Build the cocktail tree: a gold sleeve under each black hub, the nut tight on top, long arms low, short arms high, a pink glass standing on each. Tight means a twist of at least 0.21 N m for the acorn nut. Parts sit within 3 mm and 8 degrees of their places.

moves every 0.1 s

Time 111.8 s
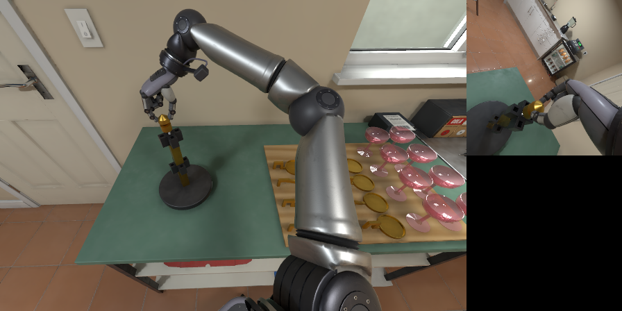C546 R453561348497600497406497466011t513523604i513556605m505538553r492536547e534541321 E463546

R499499500
hold
hold
hold
hold
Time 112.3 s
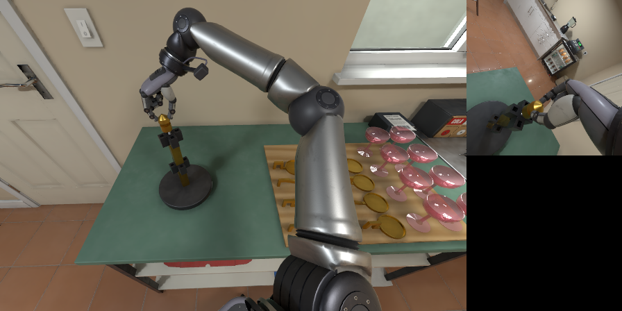C546 R453561348497600497406497466011t514523604i513556605m505538553r492536547e533541321 E463546

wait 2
R500501499
R499500499
R500499499t500513497i502486496
hold
R499498498
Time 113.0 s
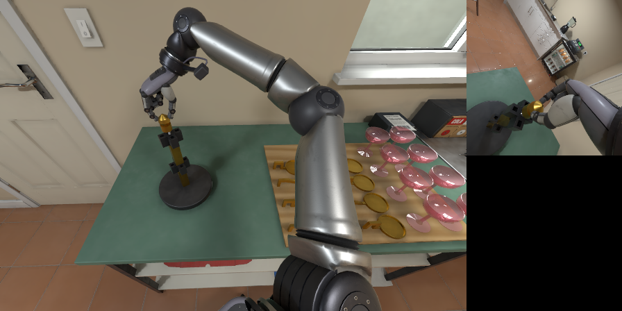C546 R453561348497600497406497466011t513523604i512556605m505538553r492536547e534541321 E463546

R498498498
hold
R499497500
R500497501
R500498500
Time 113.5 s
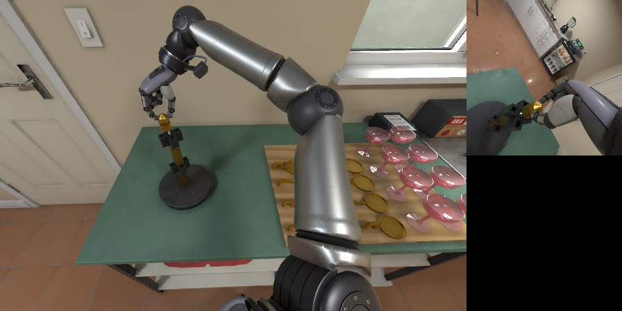C546 R453560348497600497406497466011t513523604i512556605m505538553r492536547e533541320 E463546

R500500499
R500501499
R500502499
hold
R499502498
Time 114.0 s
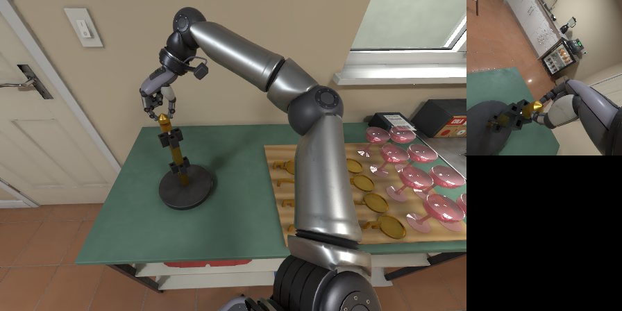C546 R453561348497600497406497466011t513523604i512556605m505538553r492536547e533541321 E463546

hold
R500502498
R500501499
R501500500
R501499500
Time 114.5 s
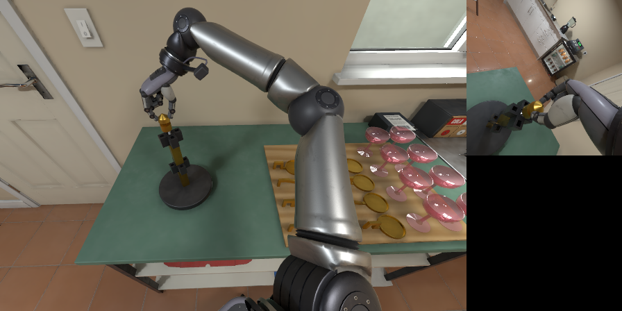C546 R453561348497600497406497466011t512523604i512556605m505538553r492536547e533541321 E463546

R501499499
R501498498
R501498497
R500499497
R500500498
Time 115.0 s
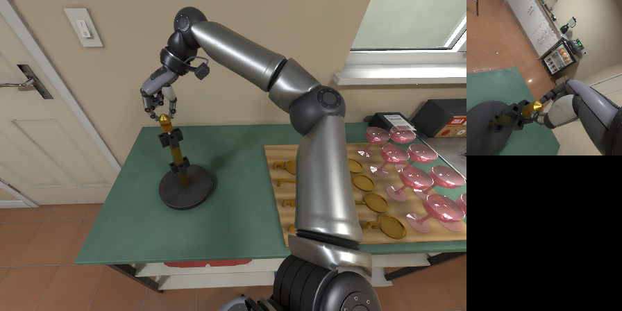C546 R454561347497600497406497466011t512523604i512556605m505538553r492536547e534541320 E463546

R499501498
R500502498
hold
R499502499
R498501500
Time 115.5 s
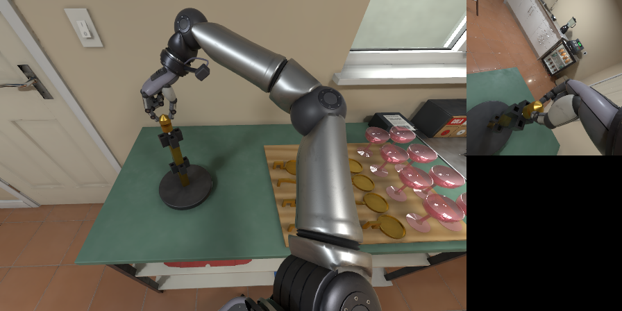C546 R454561347497600497406496466011t512523604i512556605m505538553r492536547e534541321 E463546

R498500499
hold
R498499498
R497498498
hold
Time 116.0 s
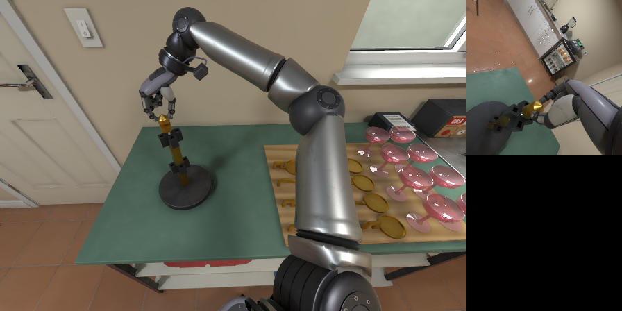C546 R453561347498600497406497466011t512523604i512556605m505538553r492536547e534541320 E463546

R498498498
R499497499
R499498499
R499499499
R499501499
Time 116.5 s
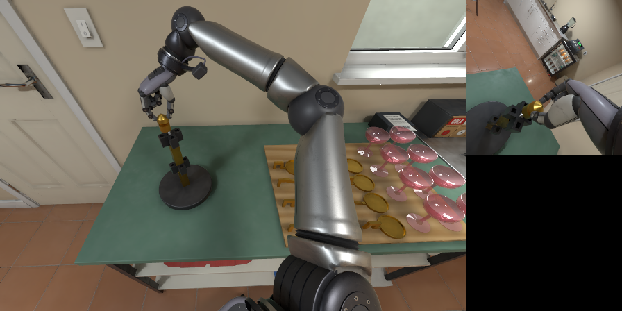C546 R452561347497600497406497466011t512523604i512556605m505538553r492536547e533541320 E463546

hold
R500501499
R500502499
hold
R500502499
hold
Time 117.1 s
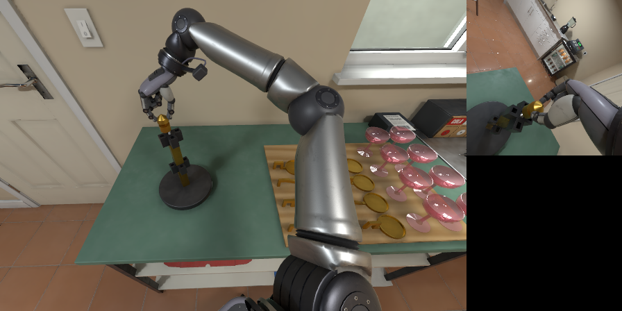C546 R452561347497600497406496466011t512523604i512556605m505538553r492536547e533541321 E463546

R500500500
R500500502
hold
R500499501
R500498500
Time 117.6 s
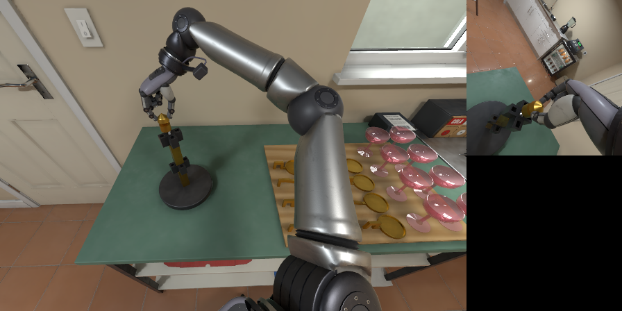C546 R453561348497600497406497466011t513523604i512556605m505538553r492536547e533541321 E463546

hold
R501497499
R501498499
hold
R500500499
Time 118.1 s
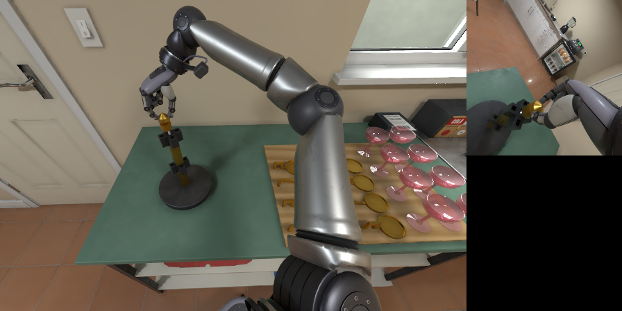C546 R453561348497600497406497466011t512523604i512556605m505538553r492536547e533541320 E463546

R500501499
R499502498
R500502498
hold
R499502499
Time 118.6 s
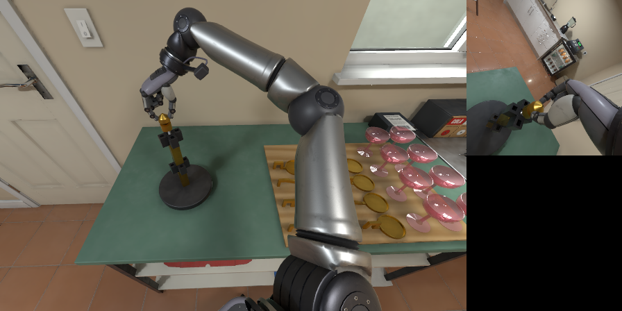C546 R453561348497600497406496466011t512523604i512556605m505538553r492536547e533541321 E463546

R499501499
R500500499t502514496
hold
R501499500
R501498499
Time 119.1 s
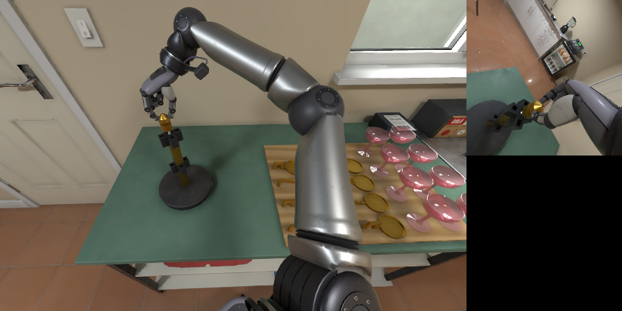C546 R453561348497600497406497466011t513523604i512556605m505538553r492536547e533541321 E463546

R501498498
R501498497
R501497496
R501498497
R500499498
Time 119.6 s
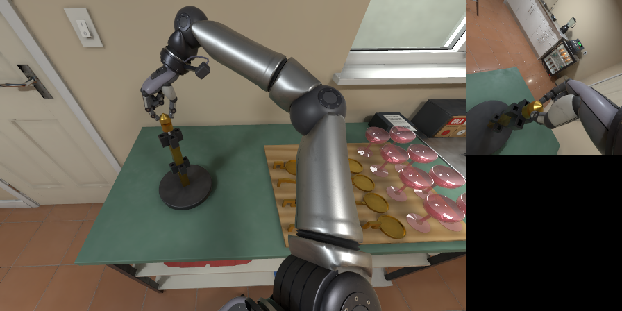C546 R454560347497600497406497466011t513523604i512556605m505538553r492536547e534541320 E463546

R500501498
hold
R499502498
R499501499
R499502499
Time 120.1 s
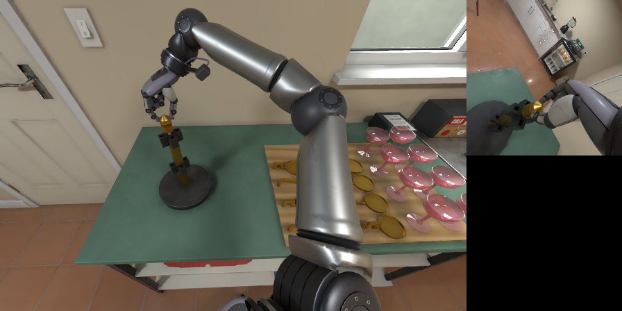C546 R454561347497600497406497466011t513523604i512556605m505538553r492536547e534541320 E463546

R500501498
R500502498
R500501498
R500501499
R499501499
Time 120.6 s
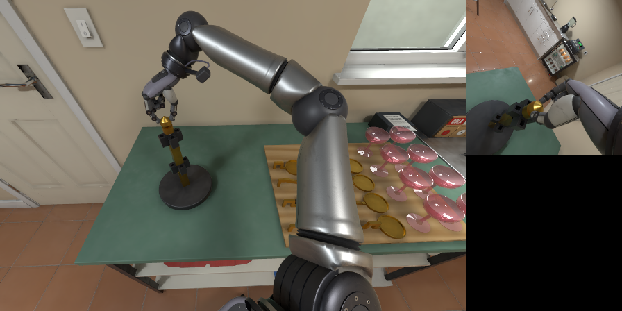C546 R454562347497600497406497466011t513523604i512556605m505538553r492536547e535541320 E463546

R499501499
R499501498
R499502498
R500502498
R500503498
hold
R500501499
hold
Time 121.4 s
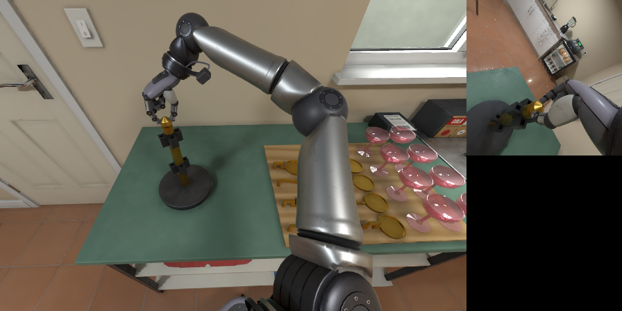C546 R454563347497600497406496466011t512523604i512556605m505538553r492536547e535541321 E463546

hold
R500499499
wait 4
R499497499
R500494499
hold
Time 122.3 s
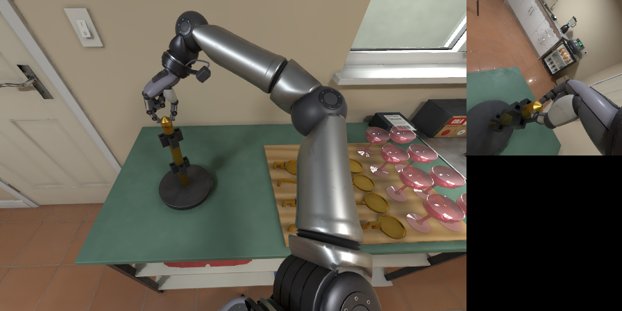C546 R454562348498600497406497466011t513523604i512555605m505538553r492536547e535541320 E463546

R500494498
Rt501511497i502490498
Rt500501500i500498500m500500501r500500501
Rm500500503r500499502
Rt500501500i500498500m500499503r500499503
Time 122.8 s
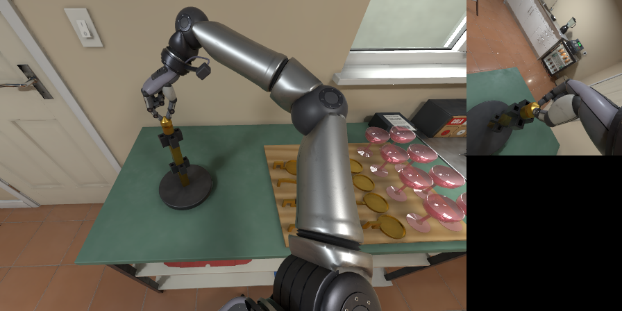C546 R454561348497600497406496466001t513530603i513550604m505537554r492535548e534541320 E463546

Rt500502500m500499503
Ri500497500
Rt500503499i501496499r500500501
Rm500500501
Rt500504499i501496499
R499502499
R497503500
R495504500
R493505500501500499500i500496499
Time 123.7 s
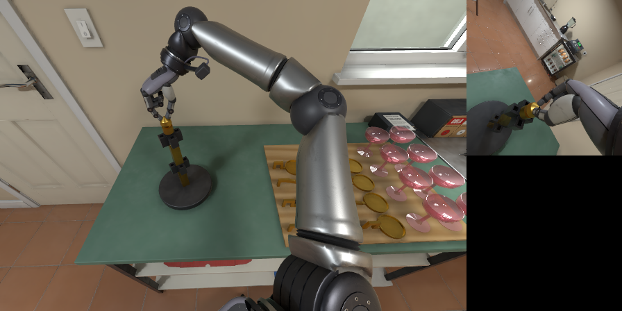C546 R453561348497600497406496466000t514530603i514548605m505536557r492535550e534541321 E463546

R499500500500500500500
R500500500i500498500
hold
Rt499506499i500497499
hold
Rt500505499i501496499
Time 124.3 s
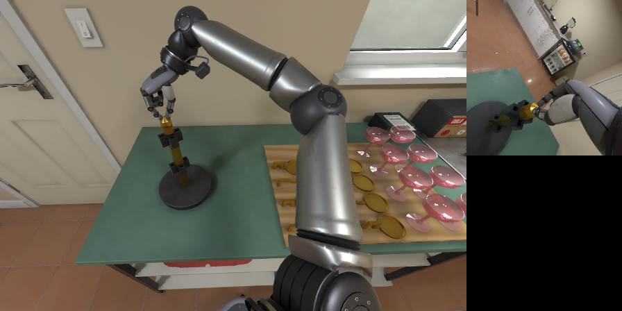C546 R454560348497600497406496466000t514530604i514547605m505536557r492535550e534540320 E463546

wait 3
R499500499t500505498
R499499500
hold
R500498498t500505499i500495498
R500499497
R499499498
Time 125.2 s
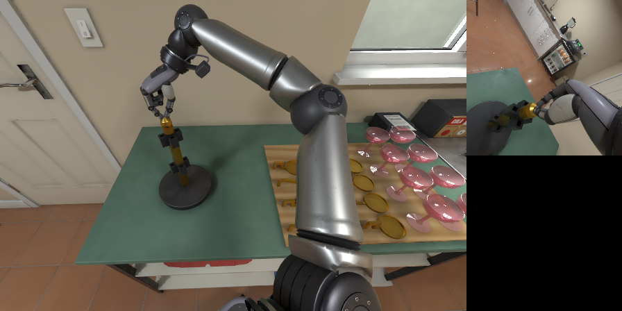C546 R454560347497600497406496466000t514533603i514545604m505536557r492535550e534540320 E463546

R498498499t500502500i500499500m500501499
R498499499r500500499
R498499499t500503499
R498498500i500497499m500500499
R499499501i501496499r500500499
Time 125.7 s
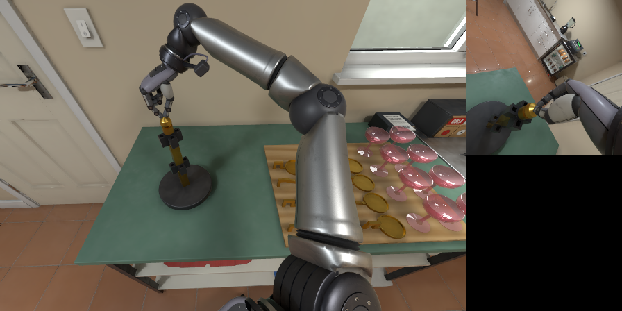C546 R453559348497600497406496466000t514534603i514543604m505537556r492535549e533540320 E463546

R499500500i500497499
R499501498
R500501498
R500501499i500498499
R500500500
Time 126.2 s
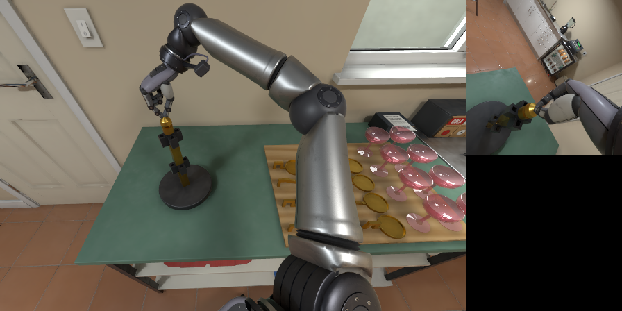C546 R454559348497600497406496466000t514534603i514543604m505537555r492535549e533540320 E463546

R501499501
Rt499503499
R501499499
R501498498
R501499499t500500502i500500502m500499507r500499507
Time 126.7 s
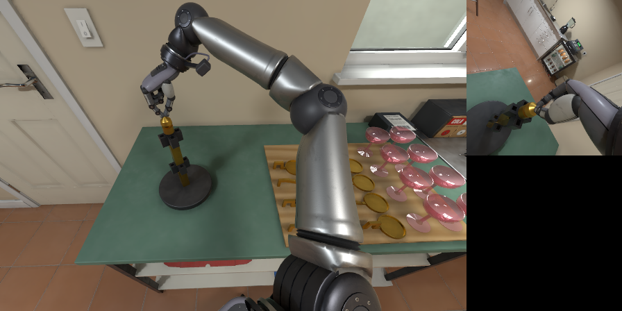C546 R454559348497600497406496466000t513534603i514544604m505537555r492535549e534540320 E463546

R501500499t500500502
R500501498t500501501i500498500m500500506
R499499499i500497499
Rt500507498i501492498m500500499r500500499
Rt501510497i502492497m500500497r500500497
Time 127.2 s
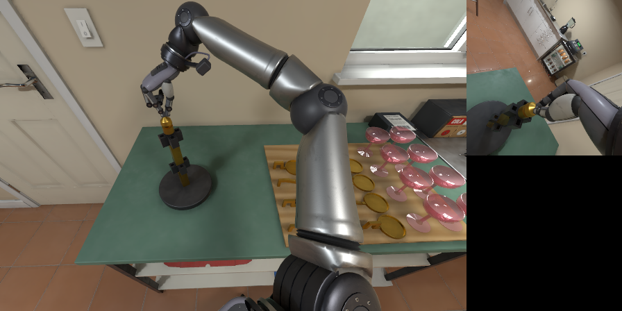C546 R454559348497600497406496466000t512533605i514542605m505536562r492534555e534540320 E463546

R500500499i501492497
Ri501492497m500500497r500500498
Rt501508497i501492497m500500498r500500498
Rt500500499i500501500m500500499r500500499
Rt500486500i499515501m500500502r500500502
Rt500478500i499523501m500500504r500500504
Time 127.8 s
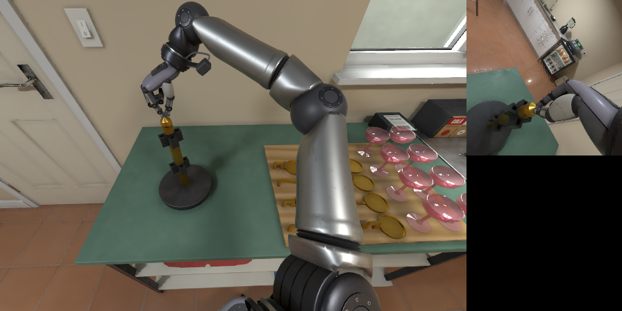C546 R454559348497600497406496466000t512532604i514544605m505536559r492534552e534540320 E463546

Rt500479500i499525500m500500504
Ri499516499m500500502
Ri499507499m500500501
Ri499502500
Ri500499500
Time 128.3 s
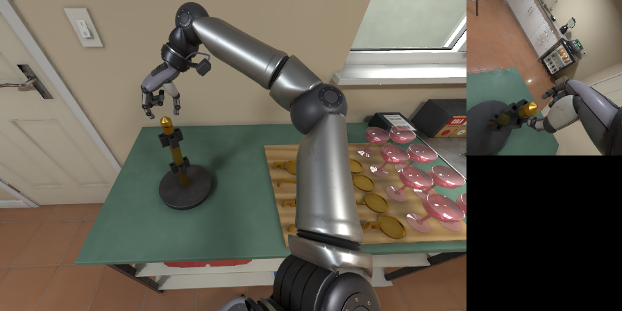C546 R454559348497600497406496466029t512511604i512569605m505536562r492534556e534540320 E463546

hold
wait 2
R498509497502500498500
R497517496503500497500
R497516496503500497500
hold
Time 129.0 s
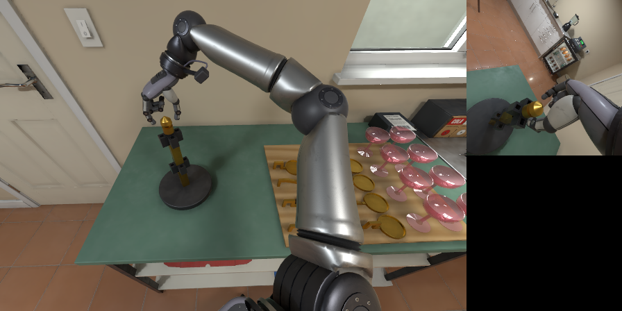C546 R454563347500600500406500466029t512511604i513568605m505536562r492534556e535540320 E463546

hold
hold
R500499499t500505500i500496500
Ri500495500
Rt500505500i500495500
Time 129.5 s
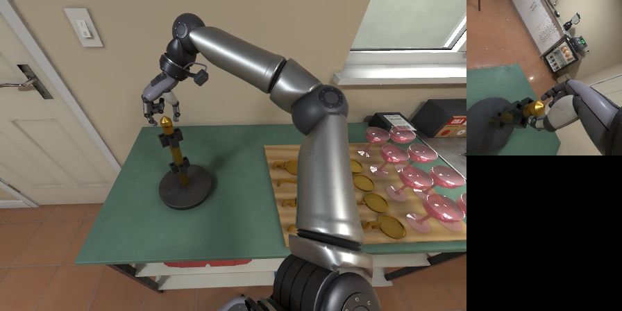C546 R454564347500600500406500466023t512514604i513564605m505536562r492534556e535540320 E463546

Rt500504500i500495500
Rt500504500i500495500
Rt500504500i500495500
Rt500504500i500495500
Rt500504500i500494500
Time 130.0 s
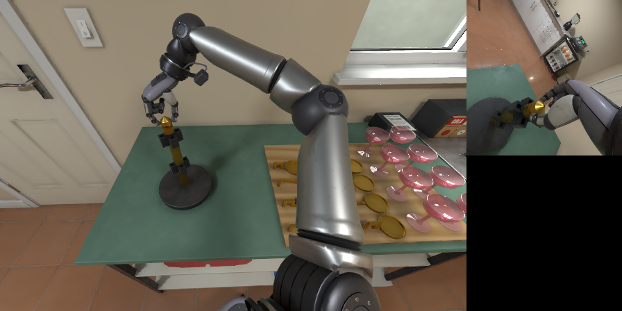C546 R454564347500600500406500466015t512519605i513558606m505536562r492534556e535540320 E463546

Rt500504500i500494500
Rt501504499i501495499
Rt501510498i502490497m500500498r500500497
Rt501514496i502486495m500500497
hold
Rt501515496i502485495m500500497r500500498
Rm500500497r500500498
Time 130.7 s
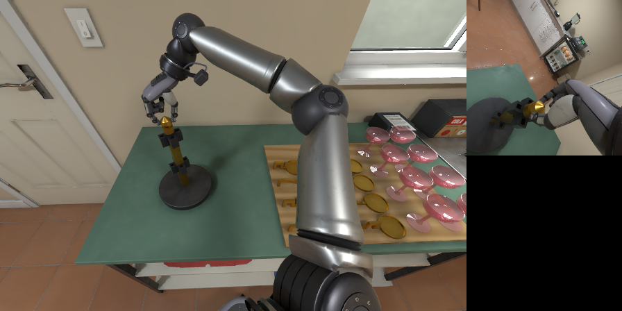C546 R454564347500600500406500466012t512521604i513555605m505537559r492534552e535540320 E463546

Rr500500498
Rm500500497r500500498
hold
Rt501508498i501492498m500500501r500500501
Rt500499500i500501500m500500503r500500502
Rt500495500i501505500m500500504r500500503
Rt496496500i504504500m500500503r500500503
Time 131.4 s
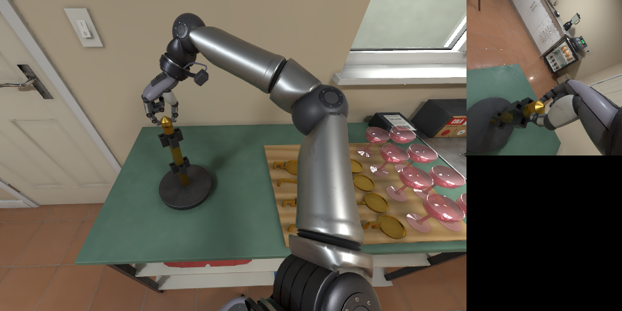C546 R454564347500600500406500466015t512519604i513558605m505536558r492534552e535540320 E463546

Rt490499500i509500500m500500503
Rt486505500i513495500r500500502
Rt487508500i512493500
Rt494509500i506492500m500501501
Rt502509500i499491499r500500501
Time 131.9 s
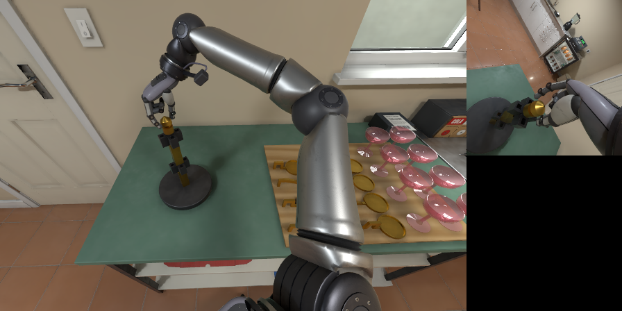C546 R454564347500600500406500466009t497523605i528553606m505537561r492534555e535540320 E463546

Rt507511499i494489497m500500501
Rt509507500i494492498r500500501
Rt509506500m500500501
Rt509505500i494494498r500500501
Rt510505499i494494497
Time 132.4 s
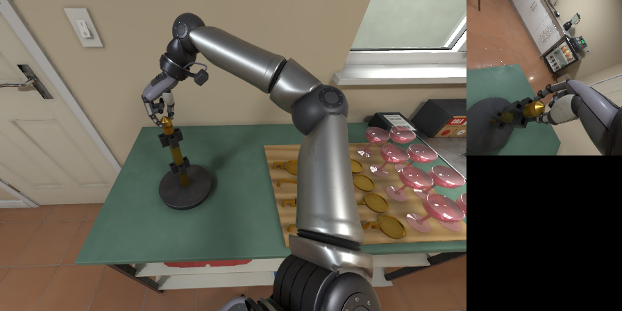C546 R454564347500600500406500466005t500525605i525550606m505537563r492534556e535540320 E463546

Rt511506499i494494497
Rt512507498i494493497
Rt512508498i494493497
Rt511509497i494492497
Rt510510497
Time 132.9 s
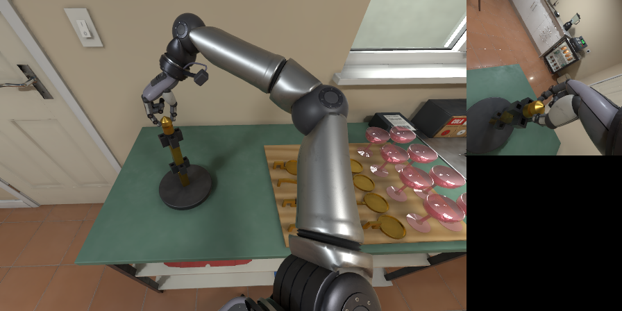C546 R454564347500600500406500466013t508521605i516555606m505537563r492534556e535540320 E463546

Rt505500500i496500500m500500501
Rt504498500i498502500
Rt502496500i498504500
Rt499497499i500503499
Rt492499500i506501500
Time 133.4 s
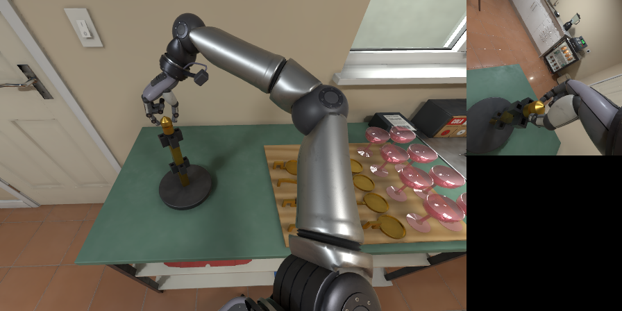C546 R454564347500600500406500466018t513517605i512559605m505537564r492534556e535540320 E463546

Rt486503500i513497500
Rt485507500i515494500
Rt490508500i510493500
Rt498509500i502492499
Rt506511499i496490498
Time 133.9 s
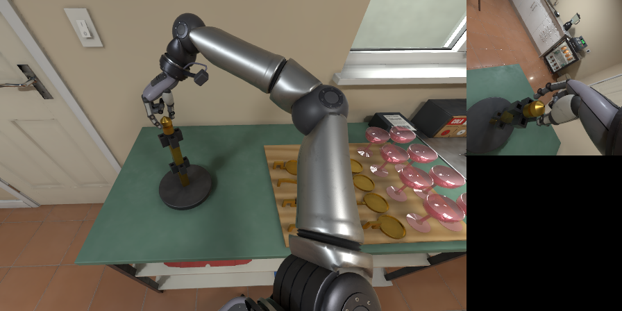C546 R454564347500600500406500466008t497524605i528552606m505537564r492534556e535540320 E463546

Rt508511499i493489497
Rt509506500i495493498
Rt509505500i495493498
Rt510505499i494494497
Rt511506498i494494497
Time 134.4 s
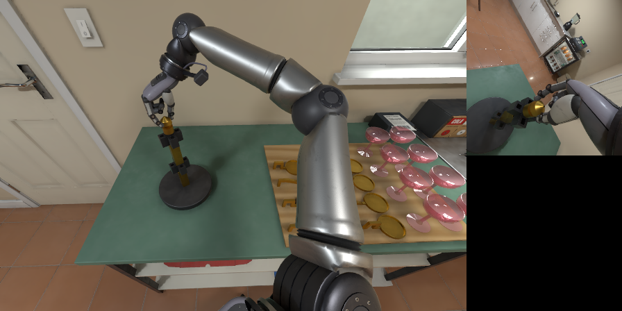C546 R454564347500600500406500466006t500525605i524550605m505537564r492534556e535540320 E463546

Rt511506498i493494497
Rt511508498i493493497
Rt511509498i493492497
Rt510510497
Rt509511497
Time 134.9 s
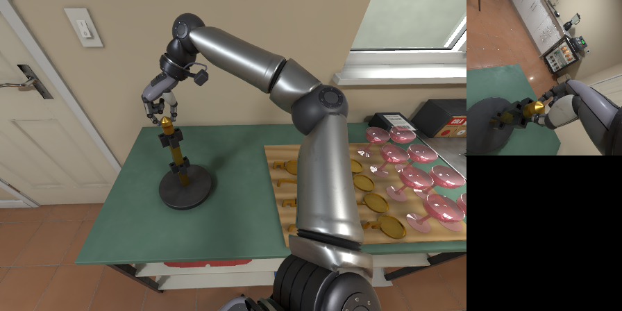C546 R454564347500600500406500466013t510520605i514555605m505537564r492534556e535540320 E463546

Rt504499500i498501500
Rt503496500i499504500
Rt501496500i499504500
Rt496498500i504503500
Rt488501500i510499500
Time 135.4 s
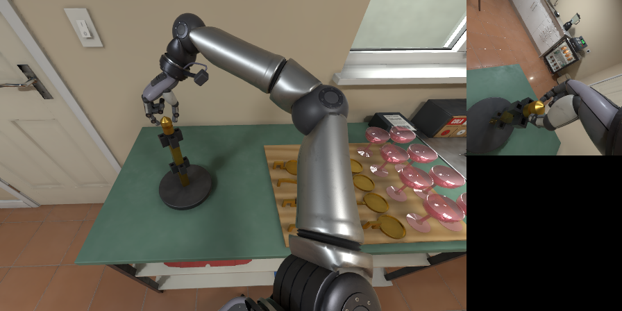C546 R454564347500600500406500466019t513517605i513559605m505537564r492534556e535540320 E463546

Rt484506500i514495500
Rt486508500i512493500
Rt494509499i505492499
Rt503510499i498490498
Rt509511499i494489497
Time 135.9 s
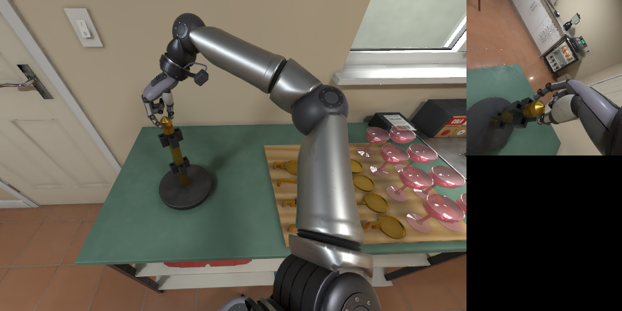C546 R454564347500600500406500466005t497526604i527550605m505537564r492534556e535540320 E463546

Rt510506500i495492498
hold
Rt510505500i495494498
Rt510505499i493494497
Rt511505498i493494497
